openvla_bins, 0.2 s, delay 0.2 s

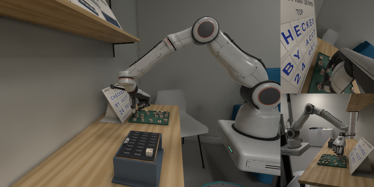R -14 130 919, 6 95 29, 48 -28 83, 10, tips 25 45 154, 25 89 157, 9 62 105, -14 57 94, -30 56 84. Base. Camera 379, -3 -97 -24

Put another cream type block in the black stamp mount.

128 133 130 128 128 128 17 128 128 128 128 128 128 128 128 128 128 128 128 128 128 128 128 128 128
